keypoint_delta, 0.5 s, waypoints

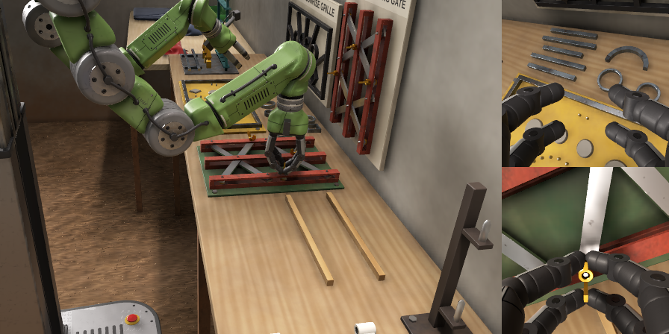R 105 541 1044, 0 100 0, 99 0 -15, 0, tips 19 -6 145, 18 7 146, -18 7 146, -18 -6 146. L -23 406 1513, 47 64 60, 56 31 -77, 36, tips 18 26 147, 18 -26 147, -18 -26 147, -18 26 146. Base. Camera 1447, 2 46 89, 100 -5 0

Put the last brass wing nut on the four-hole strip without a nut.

R501499500502500504500500496t500523486i500465476m499465475r500534477 L500500500503502497498499504i500500500m500500500r500499500 B500500500
